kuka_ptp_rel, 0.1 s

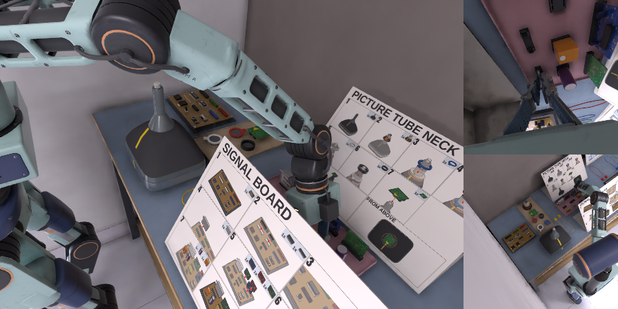R joints 46 73 25 66 -68 47 -81, 557 -446 35, 1 -43 -90, 100 2 0, 5. Torso joints 422. Base. Camera 181 -629 624, 43 64 -64, 86 -51 6

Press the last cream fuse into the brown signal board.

PTP_REL {A1 0.13, A2 -0.71, A3 0.12, A4 0.49, A5 0.26, A6 0.21, A7 -0.17}
GRIP(0.0)
